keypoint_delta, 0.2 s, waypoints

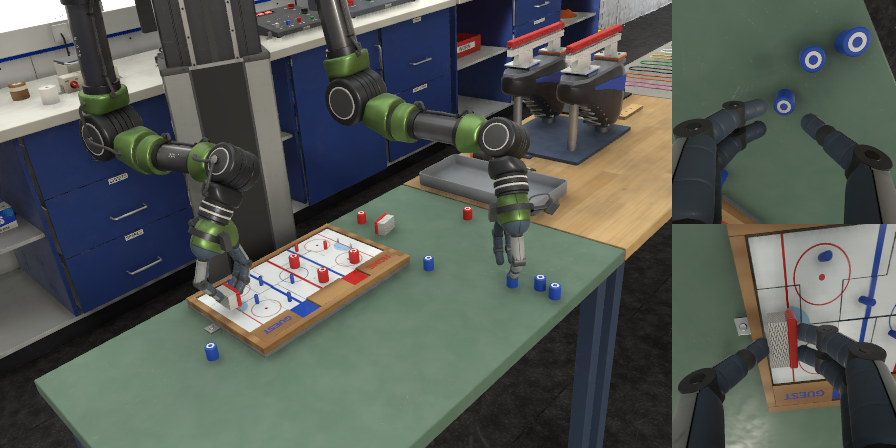R -271 627 998, 3 100 3, 72 -4 69, 21, tips 0 -20 145, 12 18 146, -12 17 147. L 262 643 1022, -1 100 6, 4 6 -100, 31, tips 0 24 146, 12 -24 146, -12 -24 146. Base. Camera 693, -5 46 89, 99 10 0

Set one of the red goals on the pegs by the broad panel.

R499501500512499511490500490t500510497i500492497m500491497 L506503499502499505502499496t500500500i500499500m500500500 B500500500
